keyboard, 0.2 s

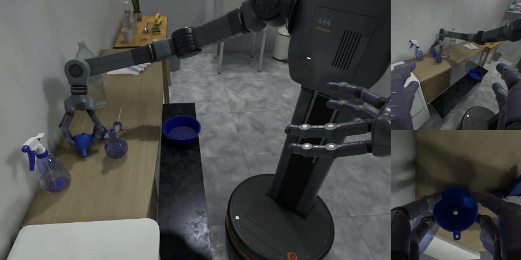R -441 709 758, -5 90 -43, 85 27 45, 53, tips 22 -35 176, 22 37 176, -22 37 175, -22 -38 175. L 249 337 431, -68 32 66, 68 -8 73, 151, tips 22 88 176, 22 -88 176, -22 -88 176, -22 88 176. Camera 1616, 0 66 75, 100 0 0

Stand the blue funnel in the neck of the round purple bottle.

R> d4 r24 s2 i1 q5 j1 x15
